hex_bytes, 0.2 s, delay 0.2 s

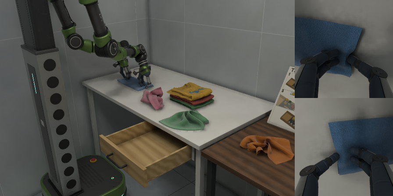R -51 681 1850, -5 98 17, -60 -17 78, 21, tips 0 -18 144, 12 20 146, -12 20 146. L -186 681 2032, 15 98 -10, -60 17 78, 15, tips 0 15 142, 12 -18 145, -12 -17 145. Base. Camera 1479, -2 38 92, 100 5 0

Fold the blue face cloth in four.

7FF816801800800800FFF80081280E8007DE7FB8007DF8048097E1808800800800FFF8007EF80F8008237FA8008137F9800800800
